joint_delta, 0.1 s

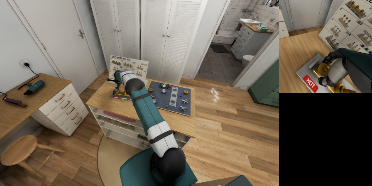R joints -4 66 54 37 30, 769 82 60, -16 29 -94, 90 -34 -26, 47, tips 9 15 124, 24 77 126, 6 77 125. Torso joints 659. Base. Head -21 46. Camera -10 144 774, 66 -25 -71, -37 -93 -1

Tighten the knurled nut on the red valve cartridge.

R495527438553370504t506498501i500502500m500502500 B500500500
